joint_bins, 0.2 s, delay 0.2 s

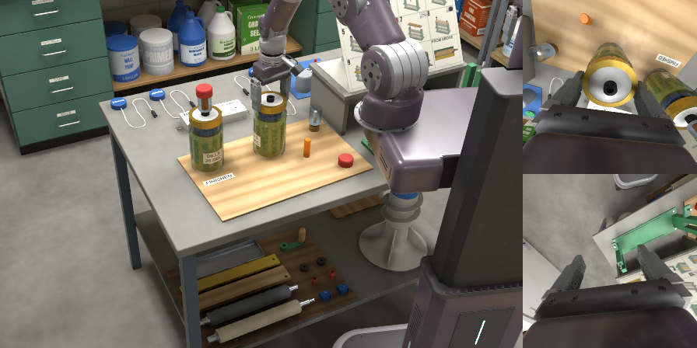R joints 17 19 8 112 0 40 -17, 401 -294 1143, 0 0 -100, 0 100 0, 94. L joints 20 55 20 72 0 32 8, 497 350 940, 0 0 -100, -48 88 0, 88. Torso joints 852. Base. Camera -970 608 1879, 77 -12 -63, -15 -99 2

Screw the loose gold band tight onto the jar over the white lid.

128 128 128 128 128 128 128 255 128 129 128 127 129 128 44 193 128 128 128 128
